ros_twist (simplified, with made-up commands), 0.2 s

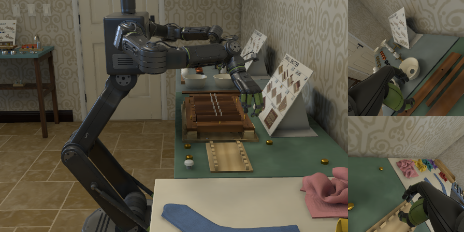R 484 -462 152, 0 0 -100, 51 -86 0, 32, tips 15 24 124, 24 70 125, 6 70 125, -10 40 67, -21 39 59. L 463 424 137, 0 1 -100, -25 -97 -1, 45, tips 15 -17 124, 23 -76 125, 6 -77 125, -10 -40 66, -21 -39 60. Base. Camera 245 -1896 588, -2 95 -30, 100 1 -2

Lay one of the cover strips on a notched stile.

right_twist: {linear: {x: 0.000, y: 0.000, z: 0.000}, angular: {x: 0.00, y: 0.00, z: 0.00}}
right_gripper: {position: 0.032}
right_thumb: {thumb_x: 0.000, thumb_y: 0.000, thumb_z: 0.000}
right_index: {index_x: 0.000, index_y: 0.000, index_z: 0.000}
right_middle: {middle_x: 0.000, middle_y: 0.000, middle_z: 0.000}
right_ring: {ring_x: 0.000, ring_y: 0.000, ring_z: 0.000}
right_little: {little_x: 0.000, little_y: 0.000, little_z: 0.000}
left_twist: {linear: {x: 0.004, y: 0.052, z: -0.149}, angular: {x: -0.01, y: -0.01, z: 0.85}}
left_gripper: {position: 0.045}
left_thumb: {thumb_x: 0.000, thumb_y: 0.000, thumb_z: 0.000}
left_index: {index_x: 0.000, index_y: 0.000, index_z: 0.000}
left_middle: {middle_x: 0.000, middle_y: 0.000, middle_z: 0.000}
left_ring: {ring_x: 0.000, ring_y: 0.000, ring_z: 0.000}
left_little: {little_x: 0.000, little_y: 0.000, little_z: 0.000}
cmd_vel: {linear: {x: 0.000, y: 0.000}, angular: {z: 0.00}}
